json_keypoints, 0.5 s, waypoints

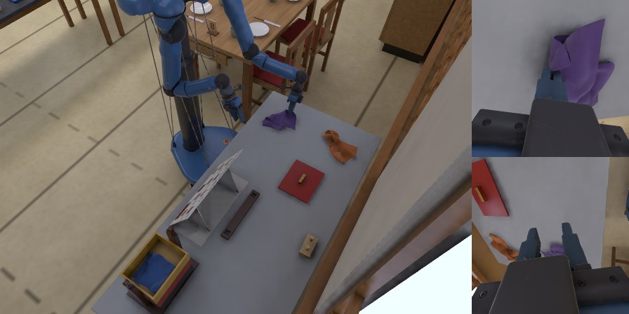R 398 -171 224, 44 -1 -90, -90 1 -44, 33. L 537 178 49, 0 -26 -97, -1 -97 26, 2. Base. Camera 1024 -1156 1531, -32 48 -82, 84 55 0
{"right": {"points": [345.0, -169.9, 331.5, 421.5, -171.1, 235.3, 373.7, -170.7, 212.0]}, "left": {"points": [536.9, 209.5, 165.1, 536.5, 167.6, 52.1, 536.6, 188.9, 46.4]}, "base": [0.0, 0.0, 0.000]}

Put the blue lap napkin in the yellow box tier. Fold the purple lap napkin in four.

{"right": {"points": [344.9, -170.0, 331.5, 421.4, -171.1, 235.3, 373.7, -170.8, 212.0]}, "left": {"points": [537.5, 245.2, 147.5, 536.9, 195.0, 37.8, 537.1, 217.8, 30.0]}}
